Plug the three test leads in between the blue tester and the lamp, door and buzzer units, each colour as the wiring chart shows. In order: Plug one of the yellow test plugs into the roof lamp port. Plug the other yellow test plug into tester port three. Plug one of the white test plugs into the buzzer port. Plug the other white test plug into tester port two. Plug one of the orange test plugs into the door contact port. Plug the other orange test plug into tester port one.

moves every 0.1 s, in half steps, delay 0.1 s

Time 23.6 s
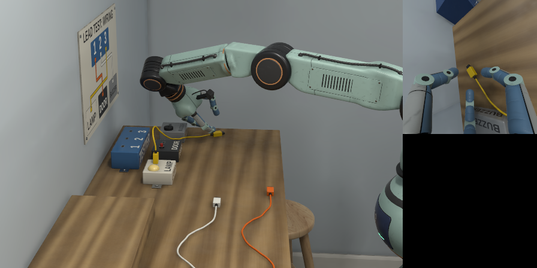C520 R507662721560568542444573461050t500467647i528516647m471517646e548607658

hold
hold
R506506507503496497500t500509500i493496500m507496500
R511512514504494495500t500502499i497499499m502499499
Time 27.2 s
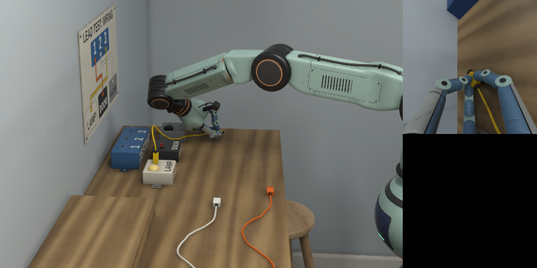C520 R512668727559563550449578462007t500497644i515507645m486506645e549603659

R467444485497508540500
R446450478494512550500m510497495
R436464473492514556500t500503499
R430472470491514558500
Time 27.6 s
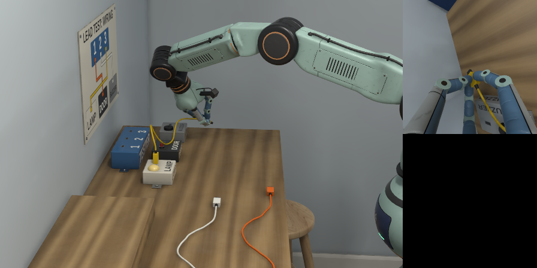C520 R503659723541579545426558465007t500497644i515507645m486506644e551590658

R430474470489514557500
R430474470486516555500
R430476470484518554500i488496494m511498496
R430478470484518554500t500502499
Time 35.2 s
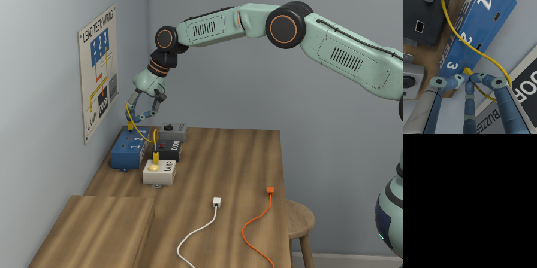C520 R453652702454589503412453507005t500489645i509505645m490505645e556580659

Rt500510495i486492491m514492492
Rt500503499i492496496m508497496
Rt500499500i495499498m505499498
R500504500
Ri495498498
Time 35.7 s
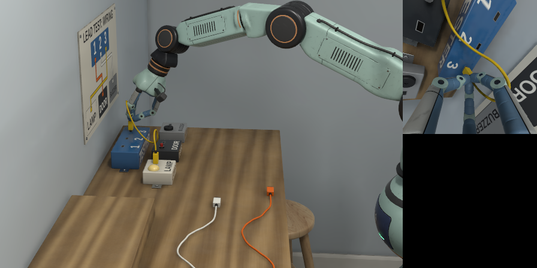C520 R453652702453588503412453507001t500492644i508503645m491503645e556580659

R498506499t500501500
hold
R500510500
R500512500
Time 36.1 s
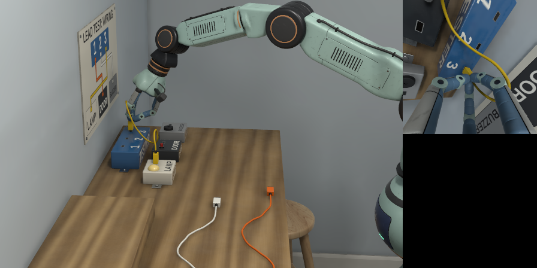C520 R453652702453588503412453507002t500492645i508504645m491504645e556580659

R500516500
R500520500
R500520500
Ri494497497
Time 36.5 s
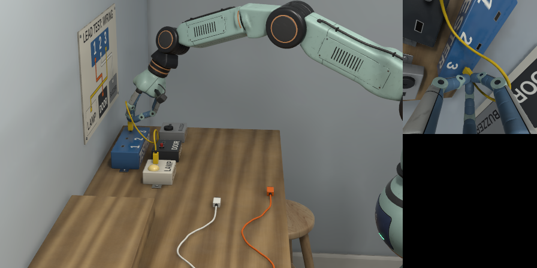C520 R453652702453588504412453507002t500492644i508504646m491505645e556580659

hold
hold
hold
R500520500
R500522500
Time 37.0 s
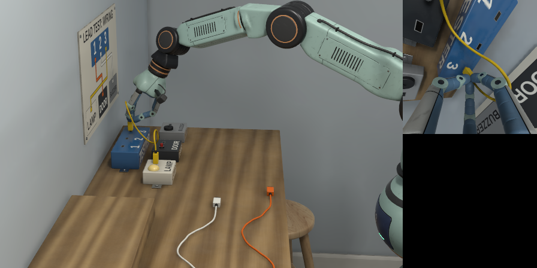C520 R453653702453588504412452507002t500493644i509505646m491505645e556580659

R503524499
R501520498
R500524500
R500526500
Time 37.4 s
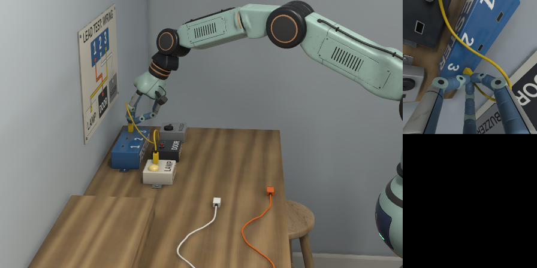C520 R453654702452588504412452507003t500493644i509505646m491505645e556580659

R497502501500500500500
R497502501499500497500
hold
hold
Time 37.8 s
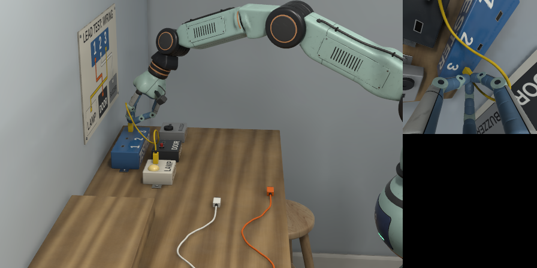C520 R453653702453588503412453507002t500492644i508504645m491504645e556580659

hold
hold
R501498498499500497500
R503490499t500499500i496499498m503499498
R507474499t500490501i506504500m495504500
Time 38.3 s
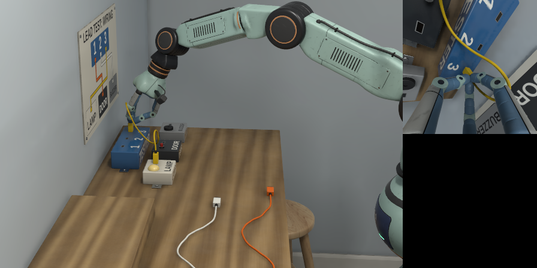C520 R453653702454589503412454507001t500492645i508504645m491504645e556580659

R518456499t500491502i507505501m494505501
R535436496505496498500t500481502i517510502m484510502
R551426495511490494500t500493501i508505502m493504502
R570440486523480489500t500486500i513508501m487508501
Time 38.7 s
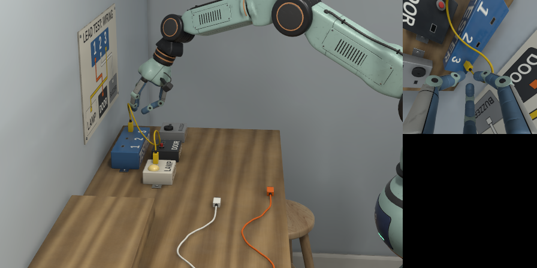C520 R461640702455589505411455502029t500476647i519511647m481511646e562567656

R585462473534470483500t500496500i505503500m495503500
R576488445537468477500t500492500i508505500m492505500
R563508421539466474500
R547522403537466473500m496502500
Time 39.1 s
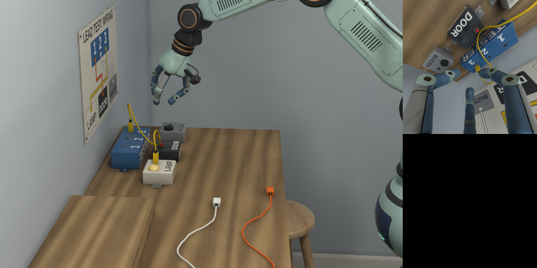C520 R476636694463591518409468475044t500470647i526515647m474515647e570553647

R539528397532468473500
R536530393530470472500
R537530391531470470500
R538530394529470470500
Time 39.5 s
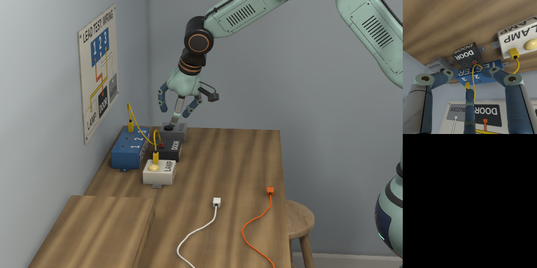C520 R486643669477590536416500446050t500467647i529517647m471516647e574545630

R537530396527470470500
R537530396526470468500
R538530394526472468500
R536530398524474467500
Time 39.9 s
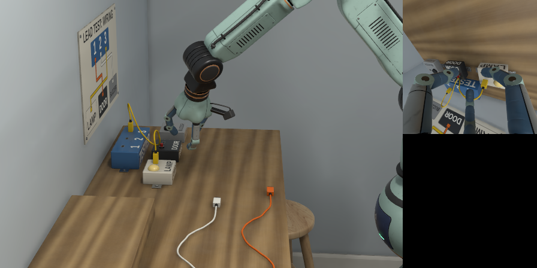C520 R494648649486586549431526433050t500467647i529517647m471516647e573545622

R537530396523472464500
R537532396521474464500
R537532396521474464500
R536530398520476461500
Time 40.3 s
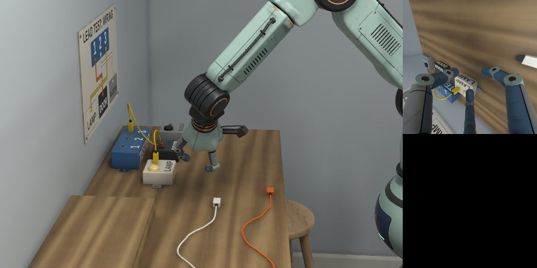C520 R502655627496579562456554428050t500467647i529517647m471517647e568549609

R535528404519478463500
R532526416515482467500
R525522430513484473500
R519516449508488477500
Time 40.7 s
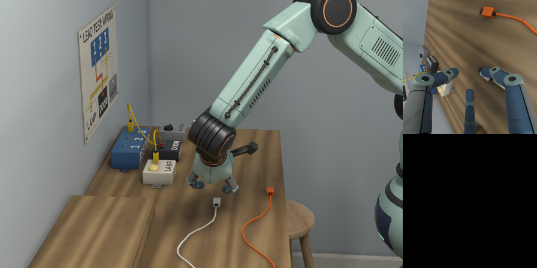C520 R510661606505568573486573433050t500467647i529517647m471517647e563561592

R513512466505494485500
R506506483
R503502495501500498500
hold
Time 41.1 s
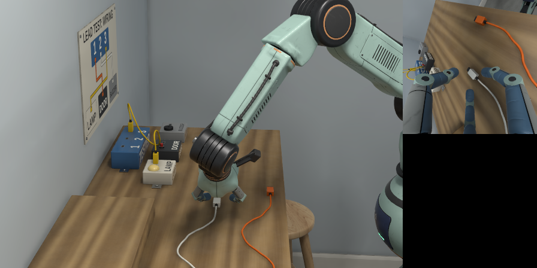C520 R512662601508566575493575434050t500467647i529517647m471517647e562564588

hold
R497508507503498499500t500505500i495497500m504498500
R494514517504498500500
R493520521507498499500t500505500i495497500m504498500
R492522523509498500500t500505500i495497500m504497500
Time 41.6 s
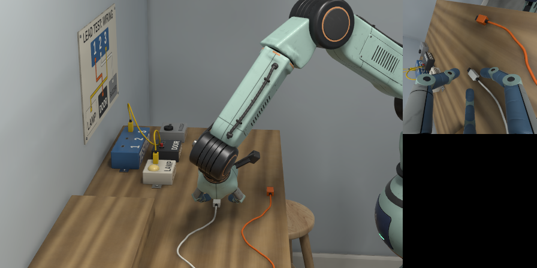C520 R511664603507565576494576436043t500471647i526515647m474515647e561565588

R493524519506498501500m504497500
R498526514504500500500t500502500i497498499m502499500
R499524511t500505498i493496497m507496498
R500520504t500502499i497498499m502499499
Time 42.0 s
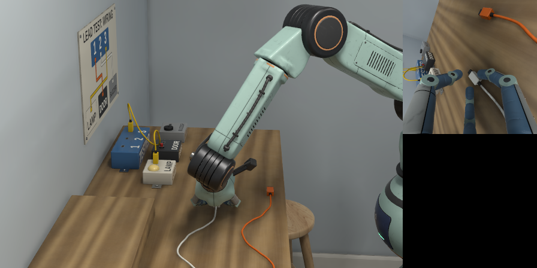C520 R510669607507561579495579439034t500475647i521512647m478513647e558570588

R501512503t500505499i494496498m506497498
R500506500t500502501i498499501m502499501
R500504500t500502501
R500504500t500508501i499499502m506497502
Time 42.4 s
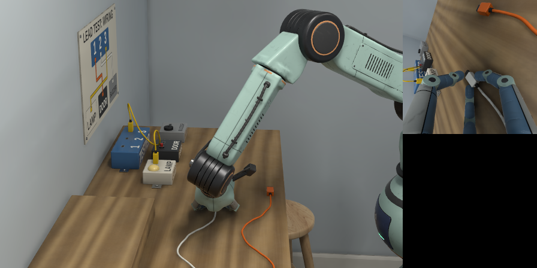C520 R510672608507560579495580440023t500480646i516509645m482509645e557572588

Rt500504500i497499501m503500501
R502506501t500505500i497499500m504499500
Rt500505500i500502500m500502500
hold
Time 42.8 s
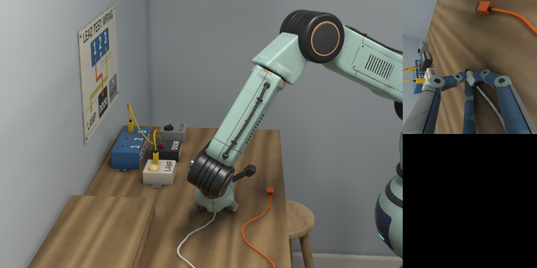C520 R510672607507561579495580440016t500485646i515507647m484506647e557572588

Rt500505500i501503500
Rt500505500
Rt500505500
Rt500505500
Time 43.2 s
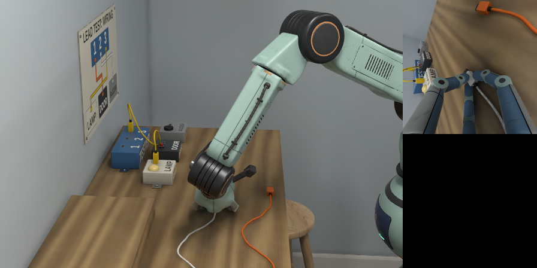C520 R510672607507561579495580440012t500491647i515507646m484506646e557572588

Rt500502498i496500499m505500498
Rt500505496i492497497m510497496
Rt500508494i487494494m514494493
Ri488495494m513495494
R500502500
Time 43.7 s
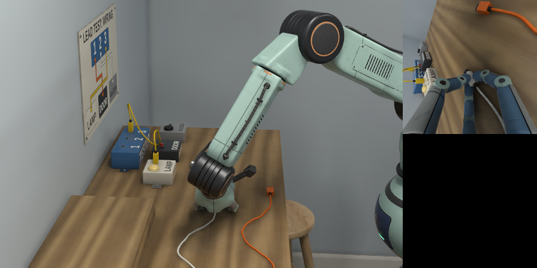C520 R510672607507560579495580440008t500494645i514506645m486505646e556572588

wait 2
R500484500497502505500
R501464507494504513500
R505452533490508522500
R508452563488512525500
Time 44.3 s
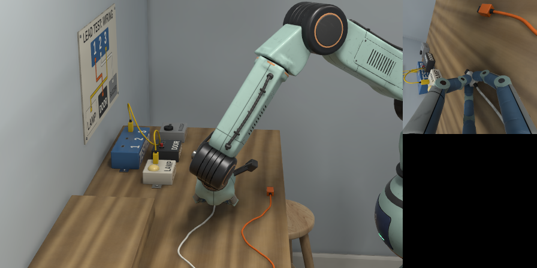C520 R510667609504563577488577438008t500495645i514506645m486506646e558568589

R512468589488512525500t500505498i488496494m513496494
R513486605489512524500
R515494610490512522500
R515494610488510521500
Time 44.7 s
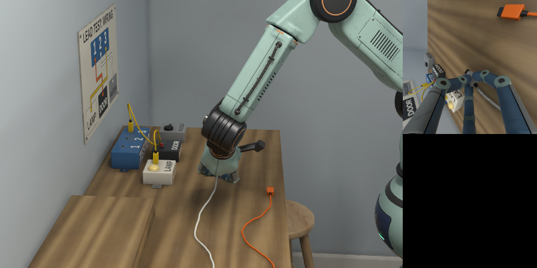C520 R513662629498570571468567433008t500495645i514506645m486506646e565554602

R515494610488510521500
R515496610488512521500
R516496613488512521500
R516494613488512521500
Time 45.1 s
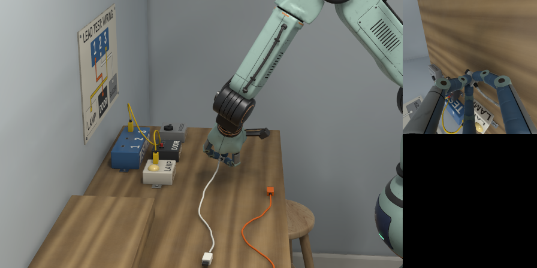C520 R516661653493576565453555431007t500495645i514506645m486506646e571546616

R515494610488512521500
R515496610486512520500
R514496612486512520500i487497494
R516496613487512518500
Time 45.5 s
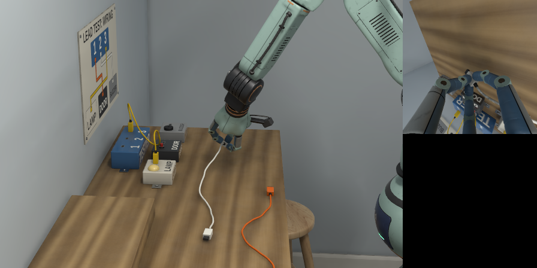C520 R519661678486580558439539431007t500495645i514506645m486506646e577542628

R516496613487512518500
R515496610487512518500t500504498m514495493
R514494612486514520500
R514496608487514518500
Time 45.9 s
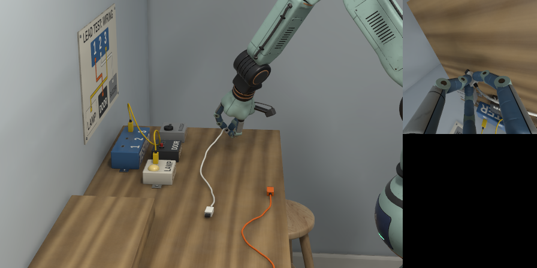C520 R522660703480584551428523434007t500495645i514507645m486506646e581541640

R511496595488512516500
R509494586489510515500i487496493
R503494574489512515500m514496493
R488490556485514517500
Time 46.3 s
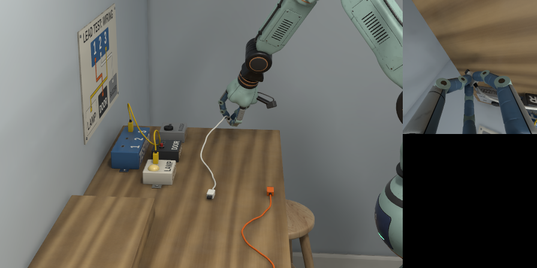C520 R524659723474586545421507440008t500495645i514507645m486506646e583544651

R471488535481516518500
R461488526480516519500t500503498
R449486516476520524500
R426478503467526529500i486497493
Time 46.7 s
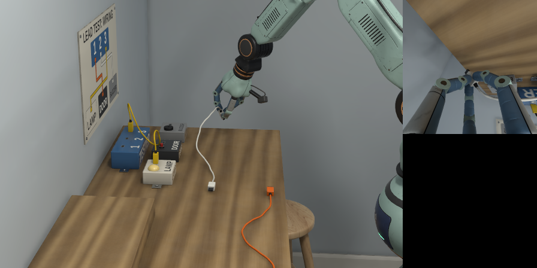C520 R518657730467587536414488450008t500495645i514507645m486506646e583547658

R411476492462528531500
R408476490460528530500
R409478491459530527500i487497494
R411480492458530525500
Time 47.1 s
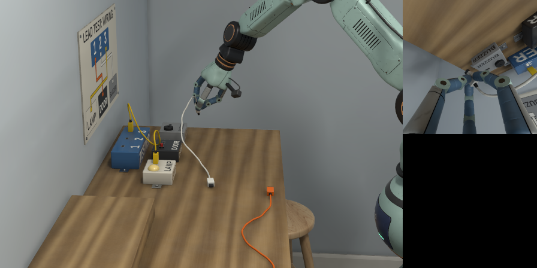C520 R499651729454587519412458477008t500495645i514507645m486506646e579553662

R422494493463524523500t500503499
R434514496470518517500i486497493
R455528497480512511500
R477534498
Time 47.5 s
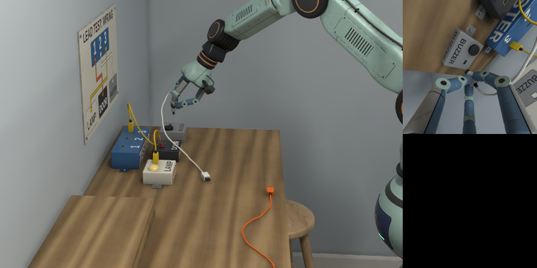C520 R482651727445583506417444504008t500495645i514507645m486506646e573563668

R492526498
R498512499
R501504498499500502500
hold
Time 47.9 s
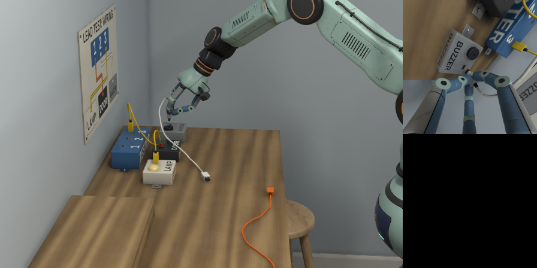C520 R480656727444582505418443506008t500495645i514507645m486506646e571567669

hold
Rm515496493
R500500500503500499500
R501504498503500497500
R501506498504498495500
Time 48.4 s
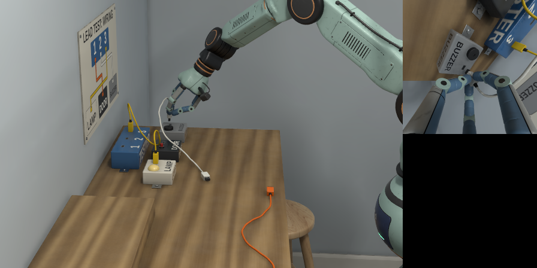C520 R481656727443582506418443506008t500495645i514507645m486506646e571567669

R503508499504498495500
R503508499
R503508499
R500510500
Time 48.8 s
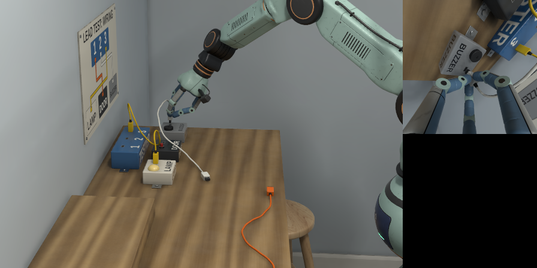C520 R481658727445583507416445503008t500495645i514507645m486506646e570567669

R500510500
R500508500
R500508500t500502499
hold
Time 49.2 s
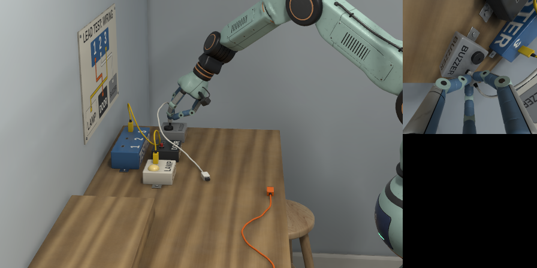C520 R481659727445583507417445503008t500495645i514507645m486506646e570568669

hold
R500506500t500504498i483495491m518495491
Rt500506497i480494489m521493488
R500510500
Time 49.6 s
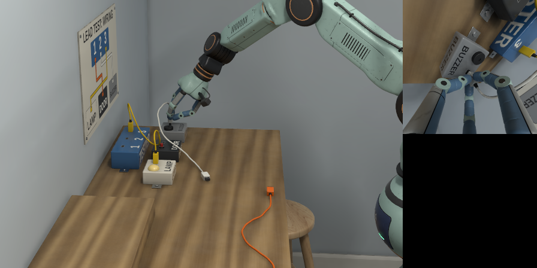C520 R481660727445583507417445503007t500495645i513507645m486506646e570568669

R499512497i480493488
R499512497
R500512500i480493489
hold
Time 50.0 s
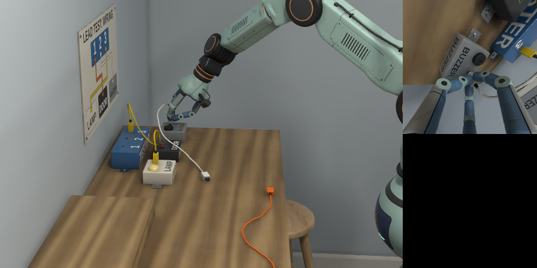C520 R481660727445583508417445503007t500496645i513507645m486506646e570568669

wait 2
R498512499t500509494i474489483m527490482
R498514499t500511493i473489481m528489480
R498516499t500510494m529489480
R498518499m528489482
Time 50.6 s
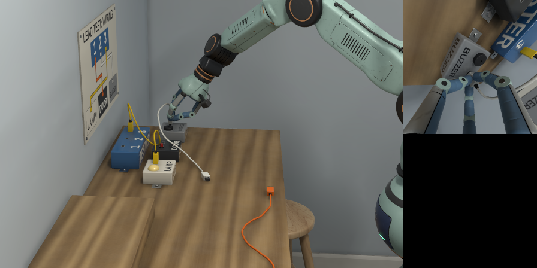C520 R481661727445583508417445503006t500497644i513507645m487506645e570569669

R498518499i473489482m528490482
R498520499
R498522499499500497500
R498522499
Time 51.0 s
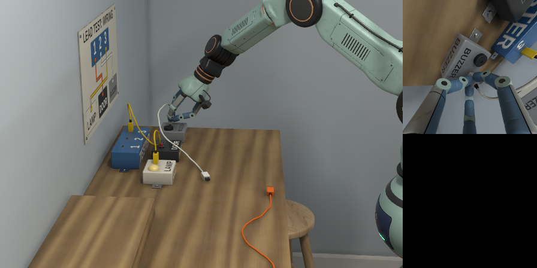C520 R481662727445583508417444503005t500497644i513507645m487506645e569569670

hold
hold
R498512499t500504498i485494492m515494492
R498508499t500499500i500499500m501500500
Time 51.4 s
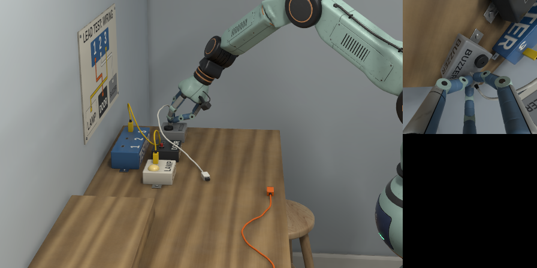C520 R481662727445583508417445503006t500498644i513508645m486507645e569569670

R498504499t500498500i502501500m499501500
R500500500t500499500i501500500
R507486499t500498500i501501500m499501500
R517466497t500499500m500500499
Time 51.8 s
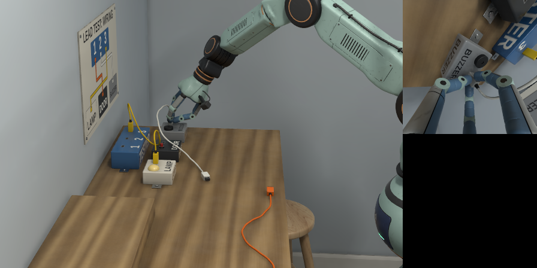C520 R482661727446584507416445504010t500496644i515508645m484508646e570568669

R535442496496502498500t500480502i512508501m488507500
R552432493489506495500t500486502i507504501m494505501
R569438490477512487500t500477502i514508501m487509501
R578458483465520480500t500491501i504502501m497503501
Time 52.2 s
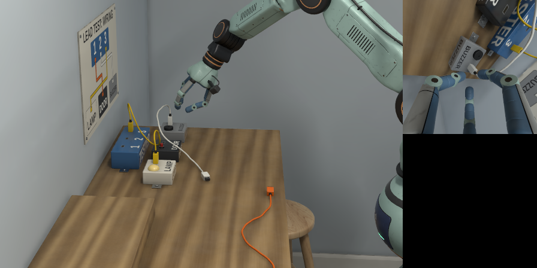C520 R490650725448585504415448509031t500481646i523513646m477513646e575560667

R562484460455526473500t500488500i506503500m495503500
R534504436452530469500t500494500i501501500m498501500
R512518422454532466500i501501500
R500524410455532464500
